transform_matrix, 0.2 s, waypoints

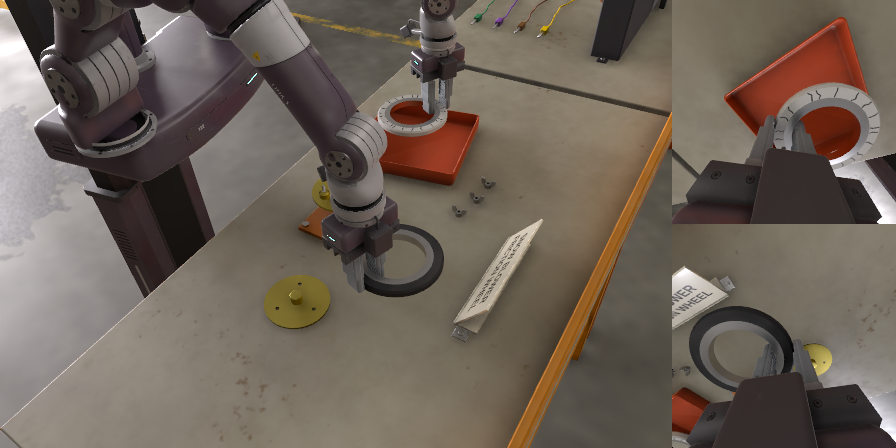R 495 -227 132, 1 -1 -100, -46 -89 0, 27. L 447 283 96, 1 -1 -100, -67 -74 0, 27. Base. Camera 724 -712 750, -35 63 -69, 91 40 -9
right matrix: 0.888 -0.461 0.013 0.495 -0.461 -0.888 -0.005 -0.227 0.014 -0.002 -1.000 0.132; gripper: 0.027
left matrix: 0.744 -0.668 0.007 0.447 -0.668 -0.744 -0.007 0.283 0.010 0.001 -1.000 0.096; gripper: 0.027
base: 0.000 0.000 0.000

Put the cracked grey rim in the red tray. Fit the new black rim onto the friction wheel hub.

right matrix: 0.954 -0.300 0.016 0.469 -0.300 -0.954 0.004 -0.192 0.014 -0.009 -1.000 0.135; gripper: 0.000
left matrix: 0.744 -0.668 0.004 0.449 -0.668 -0.744 -0.007 0.291 0.008 0.002 -1.000 0.074; gripper: 0.017
